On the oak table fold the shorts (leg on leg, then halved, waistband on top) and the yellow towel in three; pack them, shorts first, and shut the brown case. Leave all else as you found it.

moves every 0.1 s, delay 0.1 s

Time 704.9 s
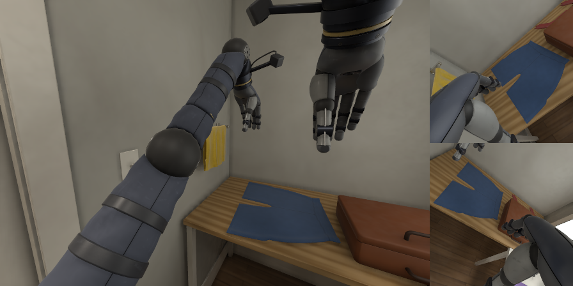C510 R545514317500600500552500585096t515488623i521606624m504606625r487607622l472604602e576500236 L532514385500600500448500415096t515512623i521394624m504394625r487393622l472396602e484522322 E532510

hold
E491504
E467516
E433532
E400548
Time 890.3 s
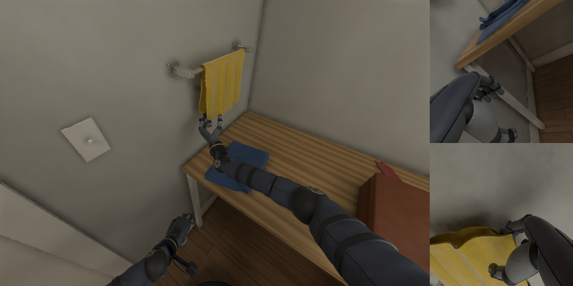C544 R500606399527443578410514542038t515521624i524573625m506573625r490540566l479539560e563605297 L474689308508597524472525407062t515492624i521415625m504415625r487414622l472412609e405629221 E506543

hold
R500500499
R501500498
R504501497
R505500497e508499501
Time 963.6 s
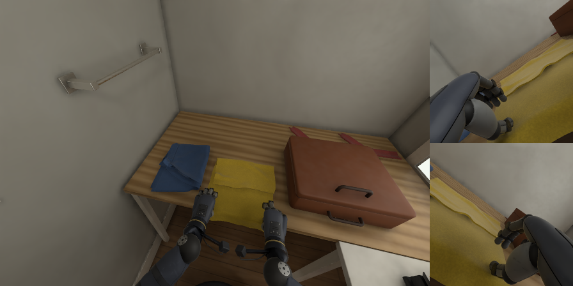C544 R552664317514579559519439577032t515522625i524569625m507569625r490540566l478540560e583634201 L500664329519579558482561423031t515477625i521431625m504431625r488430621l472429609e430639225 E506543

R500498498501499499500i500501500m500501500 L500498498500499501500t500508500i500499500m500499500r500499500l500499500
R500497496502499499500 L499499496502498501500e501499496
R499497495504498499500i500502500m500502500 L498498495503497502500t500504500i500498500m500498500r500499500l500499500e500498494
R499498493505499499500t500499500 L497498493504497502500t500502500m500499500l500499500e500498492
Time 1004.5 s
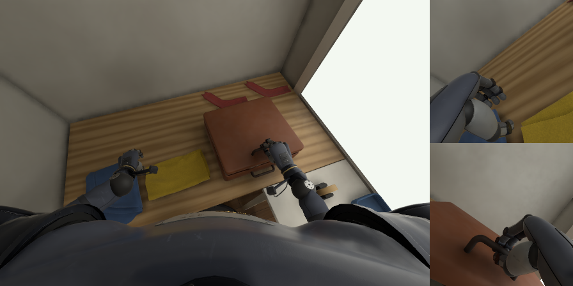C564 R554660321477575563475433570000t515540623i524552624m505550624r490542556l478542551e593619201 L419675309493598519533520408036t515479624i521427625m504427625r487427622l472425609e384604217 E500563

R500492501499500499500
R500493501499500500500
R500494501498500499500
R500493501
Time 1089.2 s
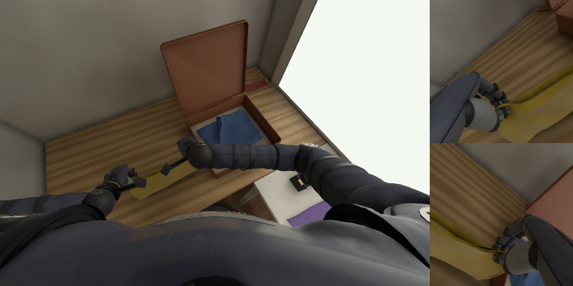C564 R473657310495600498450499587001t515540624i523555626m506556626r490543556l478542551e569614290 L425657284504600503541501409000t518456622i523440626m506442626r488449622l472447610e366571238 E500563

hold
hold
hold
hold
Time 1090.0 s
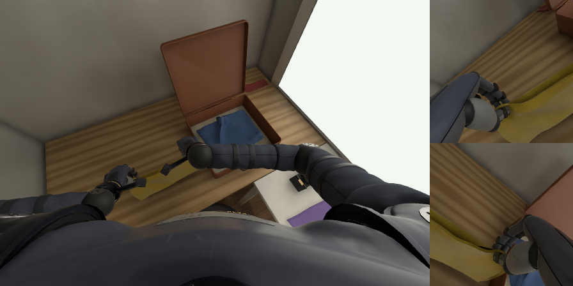C564 R473657311495600499450498587001t515540624i523555626m506556626r490543556l478542551e569614291 L425657285504600503541501409000t518456622i523440626m506442626r488449622l472447610e366571238 E500563

R495494512 L495495512
R494493515501500501500 L493493515
R493492516 L493492516501500501500
R493491517501500501500 L493491517
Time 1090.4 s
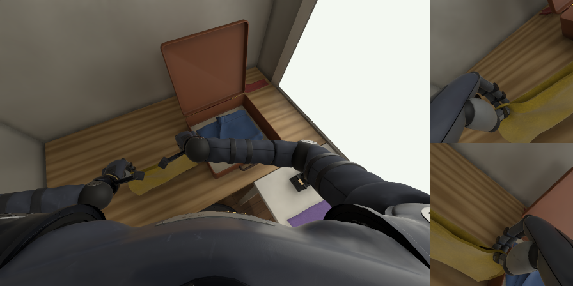C564 R470654316494600499450497587001t515540624i523555626m506556626r490543556l478542551e567613293 L423655291503600504541503409000t518456622i523440626m506442626r488449622l472447610e365569239 E500563

R493490516 L493491517
R494491516501500501500 L493491516501500501500
R494491516 L494490515
R494490516502501500500e494491509 L494490515501500500500
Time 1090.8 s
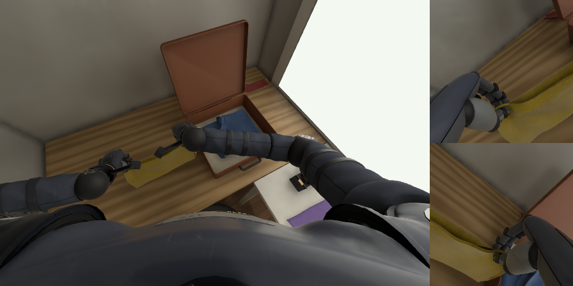C564 R467651323493600500450496587001t515540624i523555626m506556626r490543556l478542551e564610296 L420651298502600505541504409000t518456622i523440626m506442626r488449622l472447610e365566240 E500563

R494488516 L495489517501500500500
R496487518501500501500 L496488518501500501500
R497486519 L497486520
R499486520 L498486520501500500500
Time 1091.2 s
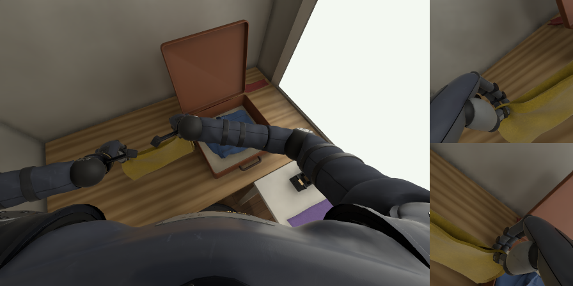C564 R465645331492600502451494587001t515540624i523555626m506556626r490543556l478542551e562606299 L418646306501600506541505409000t518456622i523440626m506442626r488449622l472447610e365565241 E500563

R500486520501500500500 L500485520501500500500
R502487519 L502486518501500501500
R503487517501500501500 L503488516501500501500
R505490514501500501500 L505491514
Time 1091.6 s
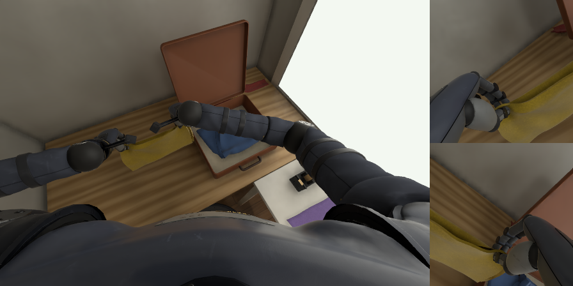C564 R466640339492600503451493587001t515540624i523555626m506556626r490543556l478542551e562603302 L418640313501600507540507409000t518456622i523440626m506442626r488449622l472447610e365566243 E500563

R507492511 L507493511501500500500
R509495507501500500500 L509495507502500500500
R511497505502500501500 L510496505
R513499504 L513498505501500501500e504513511
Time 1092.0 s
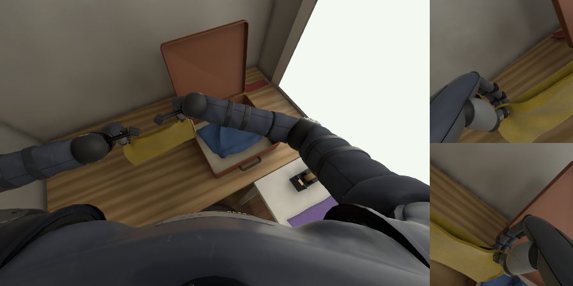C564 R469637343491599505451492587001t515540624i523555626m506556626r490543556l478542551e565601303 L421638317501600509541508409000t518456622i523440626m506442626r488449622l472447610e366571245 E500563

R515499505e515497501 L515499505501500501500
R516499506501500500500e516496501 L517499506501500501500
R518498506 L518499505
R519498505501500501500 L519499506501500501500
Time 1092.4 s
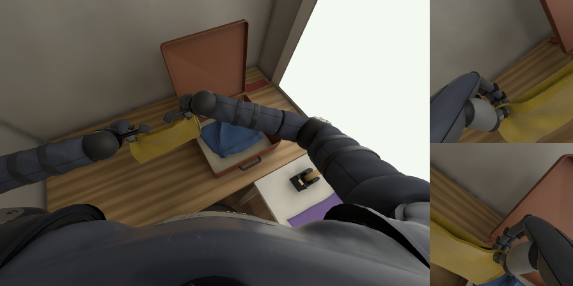C564 R476637345491599506451490586001t515540624i523556626m506556626r490543556l478542551e571600303 L428637320499599510540509409000t518456622i523440626m506442626r488449622l472447610e369578251 E500563

R520498506 L520498506
R521499506501500501500 L521498506
R522499507 L522499506501500500500
R522500507501500500500 L522500507502500501500
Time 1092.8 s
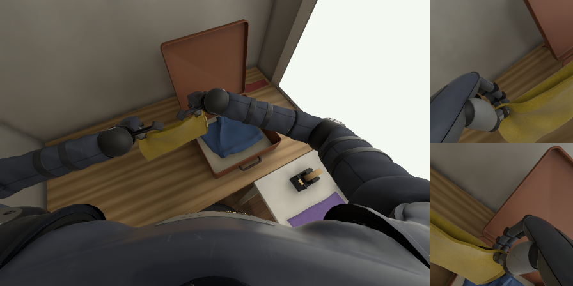C564 R484636348489599507451488586001t515540624i523556626m506556626r490543556l478542551e579600301 L437637323499599511540511409000t518456622i523440626m506442626r488449622l472447610e375587258 E500563

R522499507 L522500507
R523499506501500501500 L522499507
R521499506e519494495 L521499506501500500500
R513500503e512495498 L514499503
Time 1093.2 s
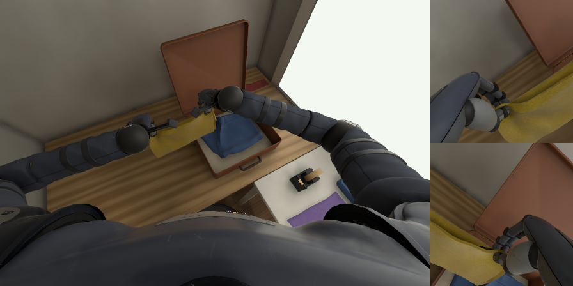C564 R493636351488599509451487586001t515540624i523556626m506556626r490543556l478542551e588598299 L446637326498599513540513409000t518456622i523440626m506442626r488449622l472447610e382596265 E500563

R505500501 L505500501
R500500500
hold
hold
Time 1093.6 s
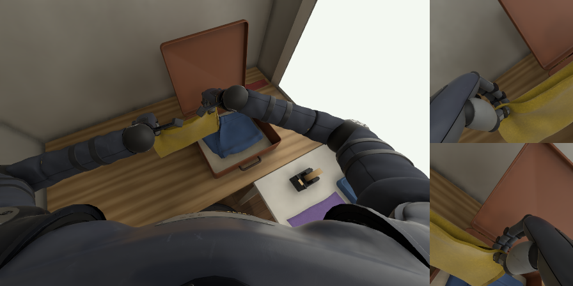C564 R495636351488599508451487586001t515540624i523556626m506556626r490543556l478542551e589597299 L447637326498599513540513409000t518456622i523440626m506442626r488449622l472447610e383597266 E500563

hold
R510500502501500500500 L510500502
R518500505 L518500504501500501500e515510515
R521500506501500501500 L521499505
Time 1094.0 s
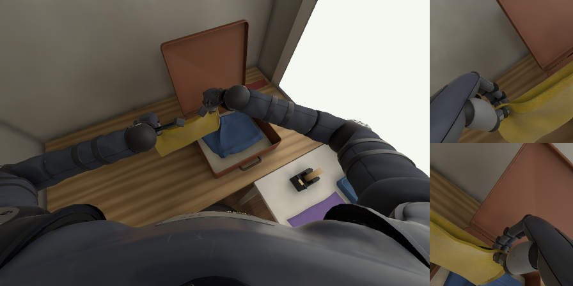C564 R498636353489599509451486586001t515540624i523556626m506556626r490543556l478542551e592597298 L451637327498599514540514409000t518456622i523440626m506442626r488449622l472447610e386599269 E500563

R521499505501500501500 L521499506501500501500
R520500504 L520500505
R520500503501500500500 L520500503
R520500503 L520500502501500500500
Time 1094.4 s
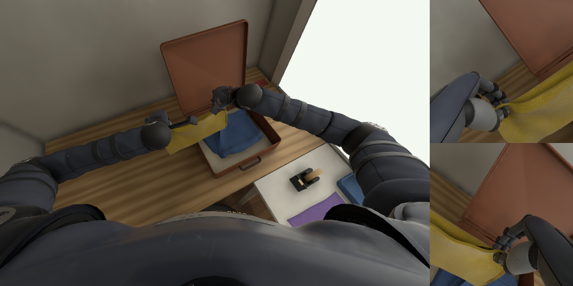C564 R507636355488599511451485586001t515540624i523556626m506556626r490543556l478542551e598595295 L459637329497599515540515410000t518456622i523440626m506442626r488449622l472447610e394604274 E500563

R521500502 L520500503
R521501502 L521501502
R521501502501500501500 L521501502501500501500
R521500501e517492491 L521501501e521506512
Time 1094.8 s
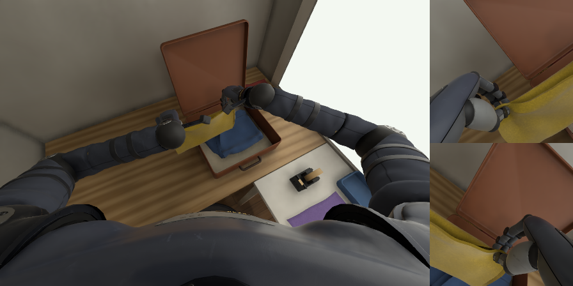C564 R515636356487599511451484586001t515540624i523556626m506556626r490543556l478542551e605593291 L468637330496599516540516410000t518456622i523440626m506442626r488449622l472447610e403608279 E500563

R522500501 L521501500e520505511
R522501501 L522501500e521506510
R521502500501500500500 L522501500501500500500e521506508
R521502500 L521501500
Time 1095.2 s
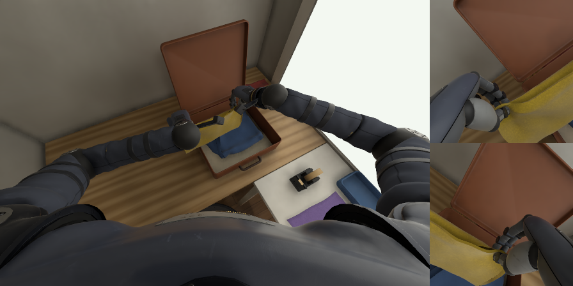C564 R525637356487598512451483585001t515540624i523556626m506556626r490543556l478542551e612590287 L477638331496598517540517410000t518456622i523440626m506442626r488449622l472447610e411610283 E500563

R521501499 L520502499
R521501499500500501500 L520502499501500501500
R520502499501500501500 L520502499
R520503499 L520502499
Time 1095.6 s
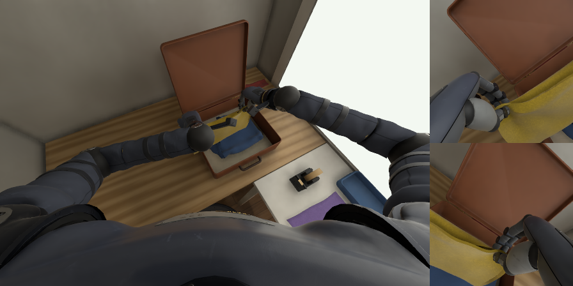C564 R534638356486598513451482585001t515540624i523556626m506557626r490543556l478542551e618588282 L486639331495598518540518410000t518456622i523440626m506442626r488449622l472447610e420613285 E500563

R519503499 L519502499
R518502500 L518502499501500500500
R517502500501500500500 L517503500e517501506
R516503499 L516504500
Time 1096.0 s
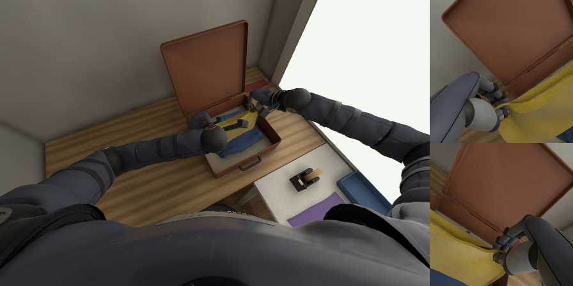C564 R541639356486598514451481585001t515540624i523556626m506557626r490543556l478542551e622585278 L493640330495598519540519410000t518456622i523440627m506442626r488449622l472447610e428614287 E500563

R516505499 L516504500
R516508500 L515507499
R515511500 L514511499
R514515500 L514515499
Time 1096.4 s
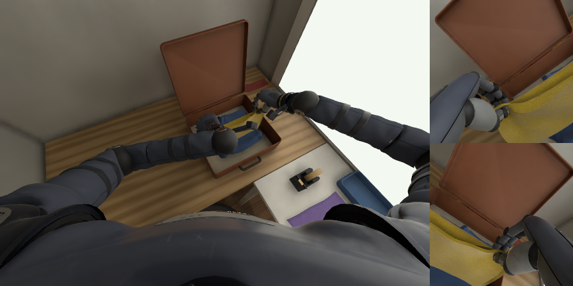C564 R548642356486598514451481585001t515540624i523556626m506557626r490543556l478542551e625584275 L500643330495598519540519410000t518456622i523440627m506442626r488449622l472447610e434616288 E500563

R513517499 L513517499
R511516499 L511516499
R509514499 L509514500
R506510500 L506510500
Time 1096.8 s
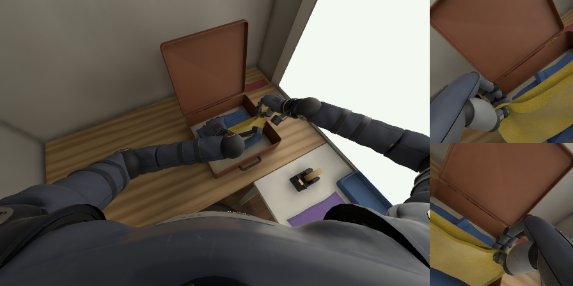C564 R553649356486598514451481585001t515540624i523556626m506557626r490543556l478542551e625584273 L505650330495598519540519410000t518456622i523440627m506442626r488449622l472447610e438618286 E500563

R504506500 L504506499
hold
hold
hold
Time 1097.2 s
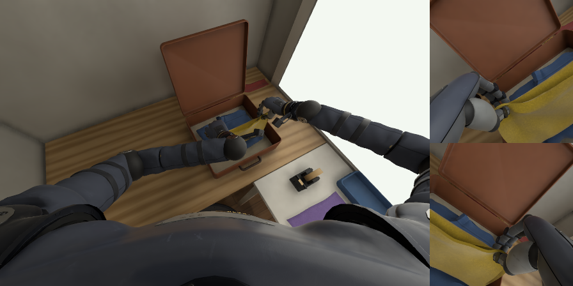C564 R554650356486598514451481585001t515540624i523556626m506557626r490543556l478542551e626585273 L506651330495598519540519410000t518456622i523440627m506442626r488449622l472447610e439618285 E500563

hold
hold
L499500500
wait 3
R499501501 L499501501
R499503502 L498502502e499497503
R497506504 L497505504
R496509506499500500500 L496508507
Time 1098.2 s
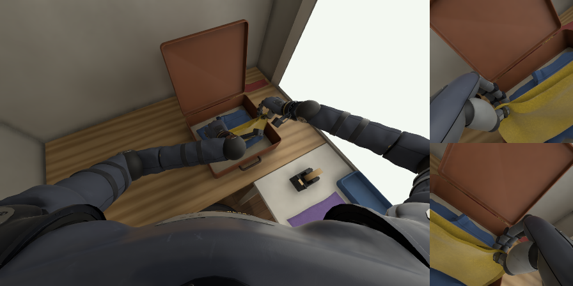C564 R554651356486598514451481585001t515540624i523556626m506557626r490543556l478542551e625586274 L505652331495598519540519410000t518456622i523440627m506442626r488449622l472447610e438617286 E500563

R495511509 L495511509499499500500
R495511510499501500500 L495512509
R495512510499501499500 L495512510499500499500
R495513510499500499500 L494512510
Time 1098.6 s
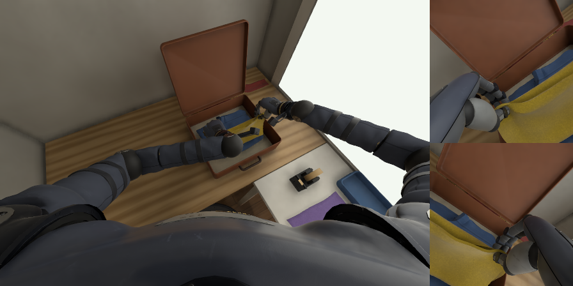C564 R552656360486598513452482586001t515540624i523556626m506557626r490543556l478542551e621589277 L504657334495598517540518410000t518456622i523440627m506442626r488449622l472447610e437618285 E500563

R494512510499500499500e490502513 L494512510499500499500
R494512510499500499500e489502513 L494512510
R494512511499500500500e489504511 L494512510499500499500
R495513510498500500500 L494512510499500499500
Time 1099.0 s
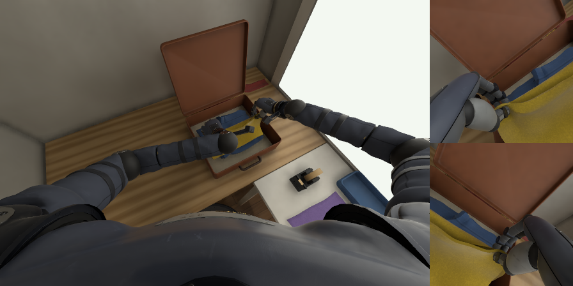C564 R549662364487599511451484586001t515540624i523556626m506556626r490543556l478542551e616590283 L501662339496599516540516410000t518456622i523440627m506442626r488449622l472447610e435618285 E500563

R495512510 L494512510498500499500
R495511511499500499500 L494512510
R494512510 L494512510499500500500
R494511511499500499500 L494512510499500499500
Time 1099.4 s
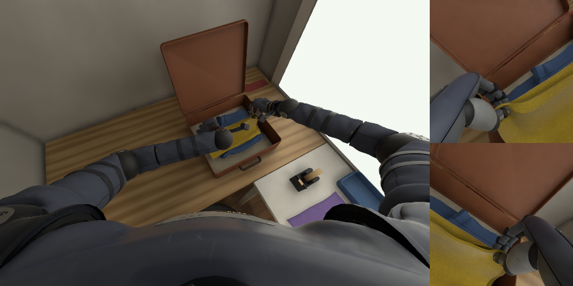C564 R547667369488599509451487586001t515540624i523556626m506556626r490543556l478542551e611592287 L499667343497599514541514410000t518456622i523440626m506442626r488449622l472447610e434618285 E500563

R494512511499500499500 L495511510499500499500
R495512511499500499500 L494511510499500499500e499497503
R495512510499500499500 L494511511499500499500
R494511511499501499500 L494512511499500499500
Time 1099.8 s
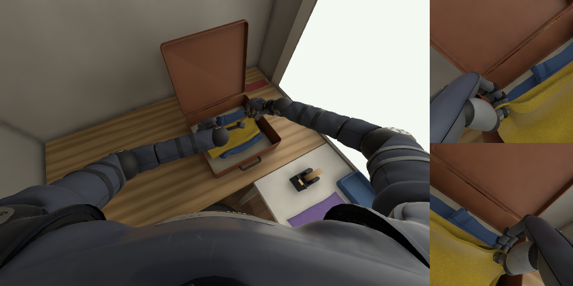C564 R544672373489599507451489586001t515540624i523556626m506556626r490543556l478542551e604593292 L496673348499599512541511409000t518456622i523440626m506442626r488449622l472447610e434617286 E500563

R494512511499501499500 L494511511499500499500
R495512511499500499500 L494511510499500500500
R495512511499500499500 L494511510499500500500
R494512510499500499500 L495512510498500499500
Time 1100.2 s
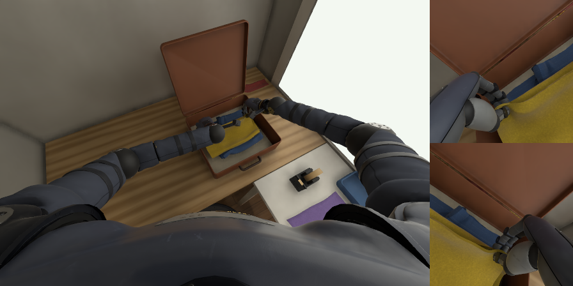C564 R542678378490599505451491587001t515540624i523556626m506556626r490543556l478542551e597595296 L494678352499600510541509409000t518456622i523440626m506442626r488449622l472447610e434617286 E500563

R494512510498500499500 L495512510
R495512510 L494512510499500499500
R495512511499500499500 L494512510499500499500
R495513510499500499500 L494512510498500499500
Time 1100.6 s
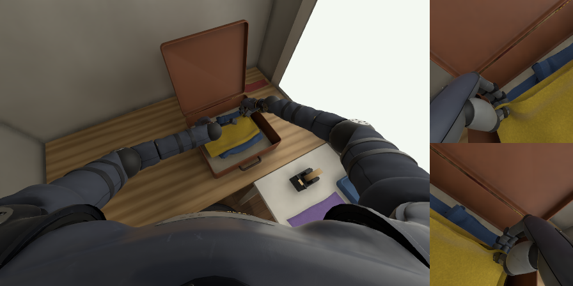C564 R540683382491600503451494587001t515540624i523556626m506556626r490543556l478542551e587598300 L491683356501600508541507409000t518456622i523440626m506442626r488449622l472447610e435616287 E500563

R495511510498500499500 L495511509
R496510508 L496509507
R497507505 L497507505500500499500
R499505502 L498504503
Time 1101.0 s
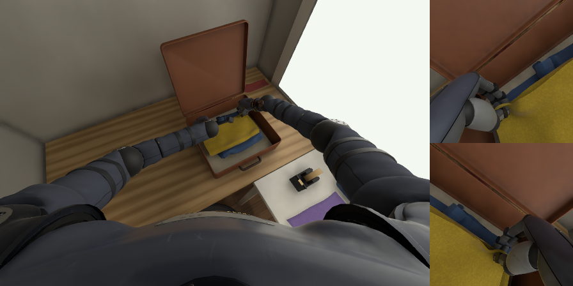C564 R538688386492600500451496587001t515540624i523556626m506556626r490543556l478542551e577601301 L490688360502600506541505409000t518456622i523440626m506442626r488449622l472447610e437616287 E500563

R499502501 L499502501499500500500
hold
hold
hold
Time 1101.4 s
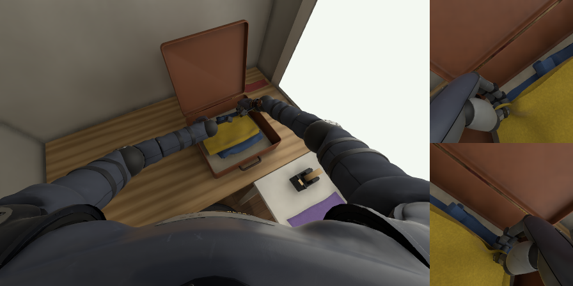C564 R537688386492600501451496587001t515540624i523556626m506556626r490543556l478542551e576601301 L489688361502600505541504409000t518456622i523440626m506442626r488449622l472447610e437616288 E500563

R500500502t506538478i496478489m499479487 L499500501501500500500t503467481i497526488m499514493
R500500503t503524489i498487494m499487493r500498503l501499503 L499500502t500481491i497517493m499508496r500496500l500497500
R499501503t501503498i500499498m500498498r500498507l501497505 L499501502501500501500t498501500i499506498m499501499r500492500l500494500
R499501503501500500500t500495500i500503499m501502499r500498506l501498507 L499501502502500501500t499509502i500501499m500498499r500492499l500494500
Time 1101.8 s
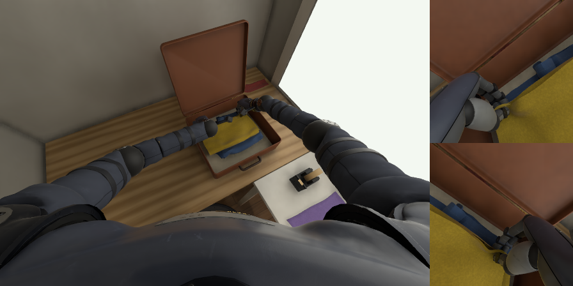C564 R537688387492600500451496587002t515540624i524556626m505557626r490542558l478541553e574601302 L489688361502600506541504409001t516457622i520439627m504442626r488447622l472446610e438616288 E500563

R499501502t500491501i500507500m501506499 L499501502t498513502i500498499m500496499r500492499l500492500
R499501502502500501500i500505500m501504499r500500502l500500503 L499502502501500501500i500499499r500496500
R499501503t500491500i500506500m501507500r500500502l500500502 L499501502t499511500i500495499m500495500r500494500l500493500
R499501503t500496500m500504500r500500502 L499500502501500500500t500504500i500496500l500495500
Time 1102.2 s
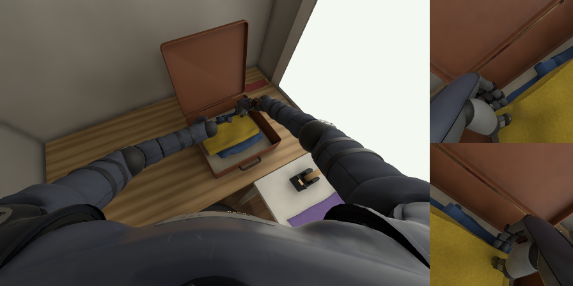C564 R537689388492600502451494587016t515531625i524562625m507562625r490541563l478539559e572602301 L489689362501600508541507409016t515469624i521439625m504438625r488439621l472437610e438616288 E500563

R498499503501500500500t500497500i500503500m500503500r500500502 L498500503502500500500t500502500i500496500m500496500r500495500l500495500
R497499504502500501500t500497500i500504500m500504500 L498499504502500501500t500502500i500495500m500495500r500495500l500495500e500497504
R498496505503500502500t500496500i500504500m500504500r500499501 L498497504503500502500t500503500i500495500m500495500r500495500l500495500
R498493505504500502500t500497500 L497493505504500502500
